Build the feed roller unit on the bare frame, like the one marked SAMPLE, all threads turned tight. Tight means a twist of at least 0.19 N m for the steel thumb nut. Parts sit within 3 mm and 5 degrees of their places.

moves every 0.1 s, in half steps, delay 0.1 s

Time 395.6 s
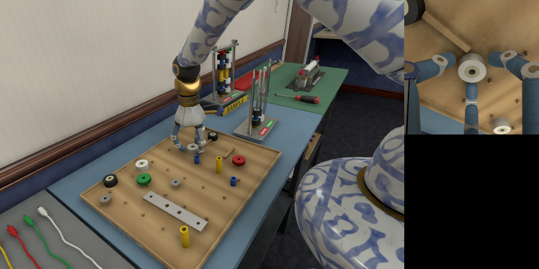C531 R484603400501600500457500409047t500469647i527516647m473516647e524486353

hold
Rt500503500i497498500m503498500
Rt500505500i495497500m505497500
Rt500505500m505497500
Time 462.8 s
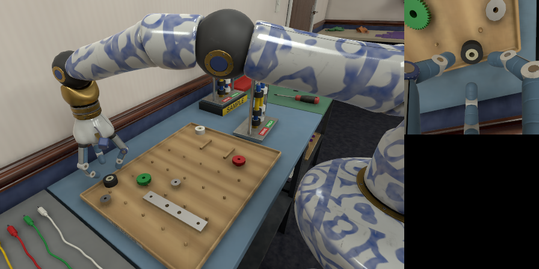C531 R428593366500600500400500494047t500468647i527515647m473516647e503516336

R503508498500536500500
R503508498500536500500
R502508496500536500500
R502508496500536500500
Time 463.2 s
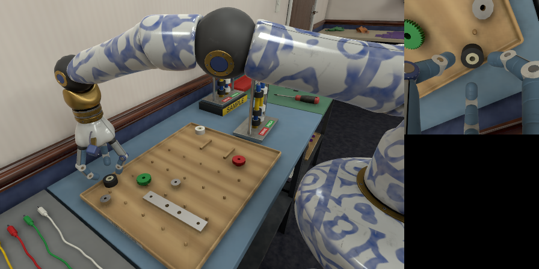C531 R429594365500600500402500518047t500468647i527515647m473516647e503515335

R503508498500536500500
R504510499500536500500
R503510498500536500500e498502487
R503510498500532500500
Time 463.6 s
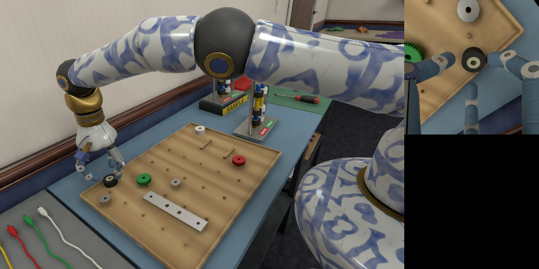C531 R429596365500600500410500544047t500468647i527515647m473516647e503515333

R502522496500520500500
R502534499500510500500
R500524500
hold
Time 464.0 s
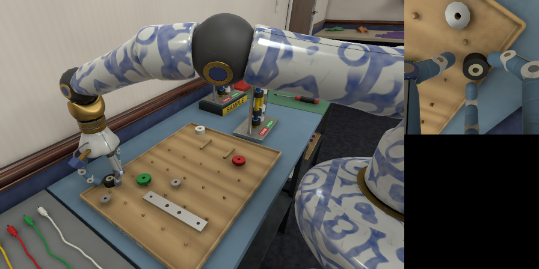C531 R430600364500600500421500561047t500468647i527515647m473516647e502517332

hold
Rt500503500i497499500m503499500
Rt500505500i495498500m505498500
Rt500505500i495497500m504498500
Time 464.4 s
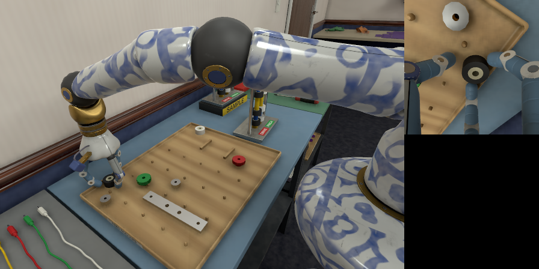C531 R430602364500600500421500562046t500469647i527515647m473515647e502518332

Rt500505500i495497500m504497500
Rt500505500i495497500m504497500
Rt500505500i500500499m501500500
Rt500505500m500501500
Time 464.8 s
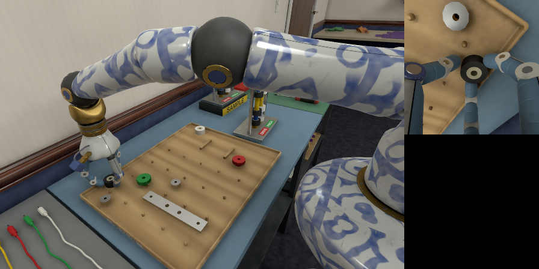C531 R430602364500600500421500561035t500476647i522512647m477513647e502518332

Rt500505500i500501499
Rt500505500
Rt500501500i498499500m504498499
Rt500503498i494496498m508495497
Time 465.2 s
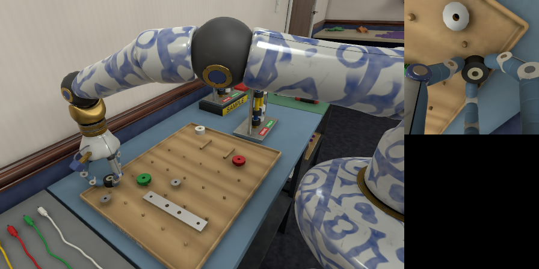C531 R430602364500600500421500561032t500482647i523513646m476514647e502518332

Rt500506496i489494496m512493495
R501496502t500508496i488494495m513493495
R505478504
R512456506500498500500
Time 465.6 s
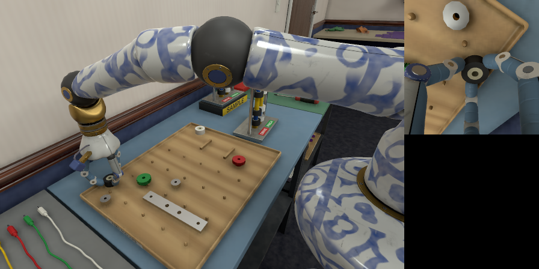C531 R430602364500600500421500561029t500482646i522512646m478512647e502518332

R530434518500492500500
R550424530500486500500
R564424540500480500500
R570428541499476498500
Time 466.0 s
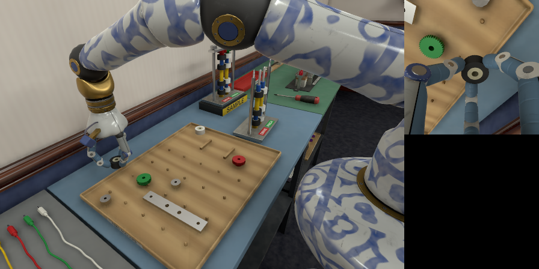C531 R438588369499600500417499555029t500482646i522512646m478512647e506504331

R572432544499474498500
R574434547500474497500e545432507
R577436548502474499500e545438507
R577440548500474500500
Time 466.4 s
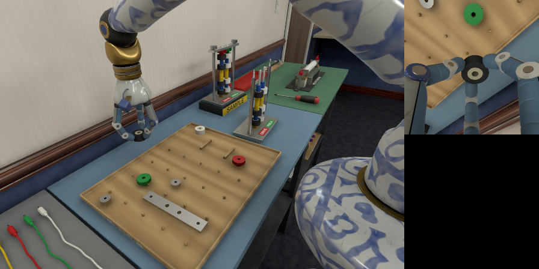C531 R454573378499600500408499539029t500482646i522512646m478512647e515487332

R579444551499474498500
R581446552500474497500
R581448552500474497500
R582452551500476497500
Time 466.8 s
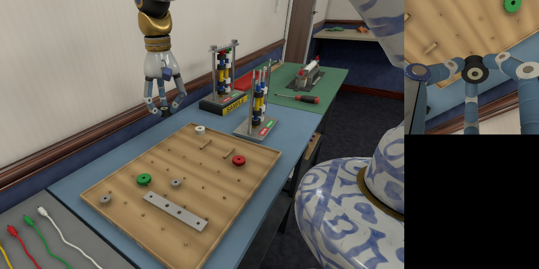C531 R471561389499600500402499520029t500482646i522512646m478512647e527474335

R583456553500476500500
R583458553500474500500
R585460554500474497500
R585464554500476497500i489496496
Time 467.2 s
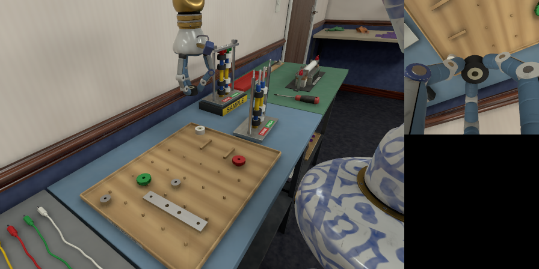C531 R490552400499600500400499501029t500482646i522512646m478512647e539466339

R585466554500476500500e537482513
R589468554500474500500
R587472555500474500500
R589476556500476497500
